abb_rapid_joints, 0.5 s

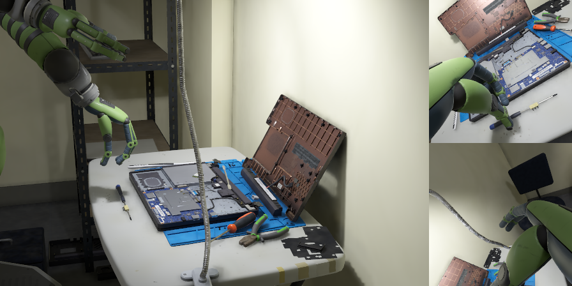R joints 19 -29 1 136 79 -24 -13, 470 -488 415, 88 7 -47, 4 -100 -7, 118, tips 15 -28 141, 23 110 144, 6 110 144. L joints -77 65 -24 78 -27 45 81, 459 -347 120, -4 0 -100, -100 -4 4, 21, tips 15 -23 147, 23 -58 144, 6 -59 144. Torso joints 351. Camera 354 -1687 597, 25 92 -31, 97 -26 0
T_ROB_R: MoveAbsJ [19.0,-28.8,1.2,136.5,79.4,-23.8,-13.5], vmax, fine, tool0;
T_ROB_R: g_MoveTo 118.1;
T_ROB_R: Set_thumb [15.1,-27.7,140.8];
T_ROB_R: Set_index [23.1,110.2,143.8];
T_ROB_R: Set_middle [6.2,110.4,143.7];
T_ROB_L: MoveAbsJ [-76.6,65.5,-23.9,77.6,-26.6,44.8,81.5], vmax, fine, tool0;
T_ROB_L: g_MoveTo 20.7;
T_ROB_L: Set_thumb [15.2,-23.1,147.0];
T_ROB_L: Set_index [22.9,-58.5,144.0];
T_ROB_L: Set_middle [6.2,-59.0,143.6];
Set_torso [351.0];

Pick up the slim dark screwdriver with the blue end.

T_ROB_L: MoveAbsJ [-75.0,69.6,-25.2,79.9,-27.5,38.1,83.7], vmax, fine, tool0;
T_ROB_L: g_MoveTo 21.2;
T_ROB_L: Set_thumb [15.3,-23.1,147.2];
T_ROB_L: Set_index [22.9,-58.7,144.1];
T_ROB_L: Set_middle [6.5,-59.3,144.1];
